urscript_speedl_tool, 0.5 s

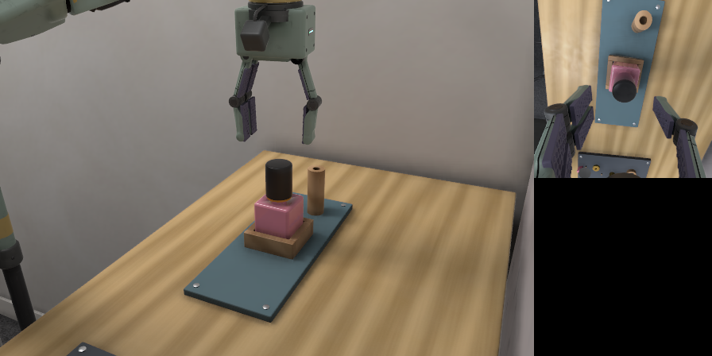R 9 211 609, 0 100 0, 95 0 -33, 70. Camera 388, -1 42 91, 100 2 0

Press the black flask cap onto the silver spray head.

speedl(in_tool([0.017, -0.046, -0.055, 0.00, 0.00, 0.00]), a=5)
rq_move(106)
